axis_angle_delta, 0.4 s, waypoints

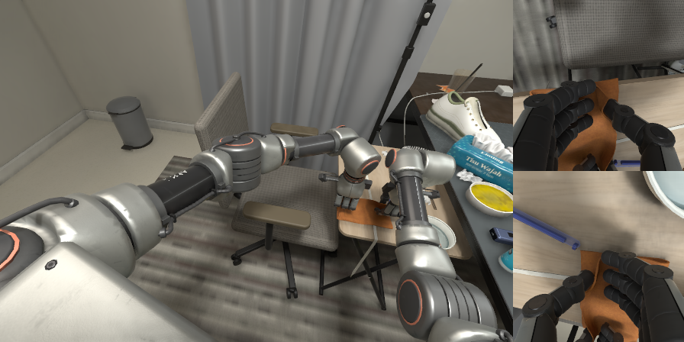R 739 -111 676, 17 15 -97, -91 -36 -21, 9, tips 0 -14 145, 23 12 147, 0 13 147, -23 12 147. L 706 11 675, 22 -2 -98, 96 16 21, 9, tips 0 14 145, 23 -12 147, 0 -13 146, -23 -12 147. Base. Head 28 45. Camera 122 38 1312, 63 33 -71, 47 -88 0

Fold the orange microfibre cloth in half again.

right position: 0.5 0.2 0.1; gripper: 1.6; thumb: 0.0 -0.5 0.0; index: 0.0 0.5 0.0; middle: 0.0 0.4 0.0; ring: 0.0 0.5 0.0
left position: 0.6 0.1 0.2; gripper: 1.6; thumb: 0.0 0.5 0.0; index: 0.0 -0.5 0.0; middle: 0.0 -0.5 0.0; ring: 0.0 -0.5 0.0
base: 0.0 0.0 0.0
head: -0.1 0.0
